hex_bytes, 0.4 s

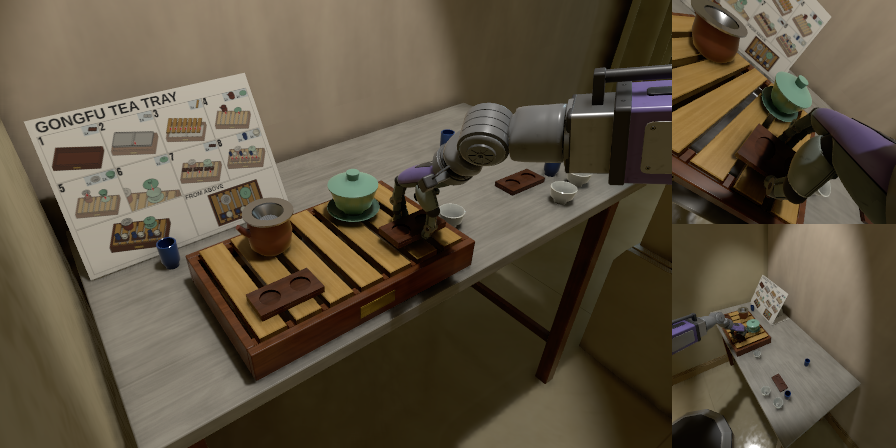R 118 475 669, -1 100 0, -56 0 83, 49, tips 15 13 122, 24 77 123, 6 77 123, -8 29 65, -17 31 56. Base. Camera 575, -2 58 82, 100 3 0

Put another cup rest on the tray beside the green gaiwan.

7F280585B81E7F97E4A19800800800800800800800800800800800800800800800800800800
